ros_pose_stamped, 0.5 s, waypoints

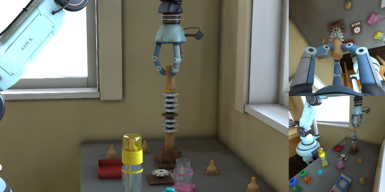R 534 164 1088, -1 0 -100, -81 -59 1, 23, tips 0 -19 145, 16 10 145, -17 10 145. Camera 77 -1182 1261, 26 95 -18, 96 -27 0
pose: {position: {x: 0.5341, y: 0.1640, z: 1.0881}, orientation: {x: 0.891, y: -0.454, z: -0.001, w: 0.003}}
gripper: {position: 0.0227}
thumb: {thumb_x: 0.0000, thumb_y: -0.0191, thumb_z: 0.1453}
index: {index_x: 0.0162, index_y: 0.0101, index_z: 0.1452}
middle: {middle_x: -0.0168, middle_y: 0.0104, middle_z: 0.1454}

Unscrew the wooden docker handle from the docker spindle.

pose: {position: {x: 0.5336, y: 0.1640, z: 1.0891}, orientation: {x: 0.955, y: -0.297, z: 0.000, w: -0.001}}
gripper: {position: 0.0079}
thumb: {thumb_x: 0.0000, thumb_y: 0.0080, thumb_z: 0.1279}
index: {index_x: -0.0153, index_y: -0.0109, index_z: 0.1190}
middle: {middle_x: 0.0168, middle_y: -0.0091, middle_z: 0.1174}
